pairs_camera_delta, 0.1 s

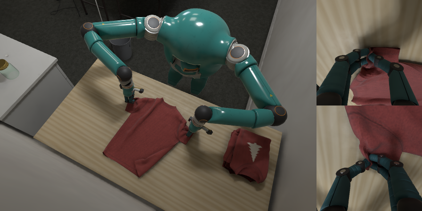R -152 -39 1054, 2 46 89, -23 87 -44, 0, tips 0 -6 143, 12 8 145, -12 8 145. L 177 136 969, -5 43 90, -62 69 -36, 0, tips 0 7 143, 12 -8 145, -12 -7 145. Base. Camera 950, 1 -44 -90

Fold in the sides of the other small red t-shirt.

R: position x=-5 y=-9 z=-5 rotation rx=-1.6 ry=+1.2 rz=-3.8 thumb thumb_x=+0 thumb_y=+5 thumb_z=-2 index index_x=+0 index_y=-6 index_z=-2 middle middle_x=+0 middle_y=-6 middle_z=-2 | L: position x=+11 y=-5 z=-8 rotation rx=+1.2 ry=-1.3 rz=+4.0 thumb thumb_x=+0 thumb_y=-5 thumb_z=-2 index index_x=+0 index_y=+5 index_z=-2 middle middle_x=+0 middle_y=+4 middle_z=-2 | base forward=+0 left=+0 turn_left=+0.0
